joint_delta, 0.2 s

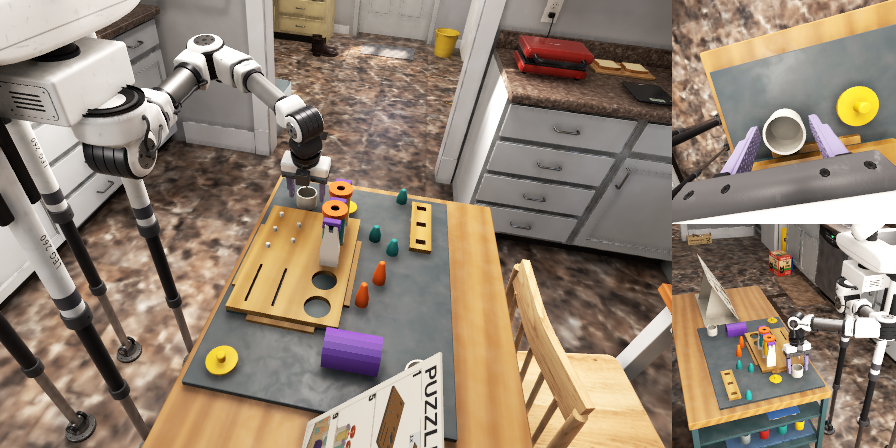R joints -90 101 90 130 90 91 50, 573 195 45, 0 20 -98, 100 0 0, 67. Torso joints 651. Base. Camera 748 -619 672, -9 75 -66, 98 17 7

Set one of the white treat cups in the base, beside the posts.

R501498504500504498499500
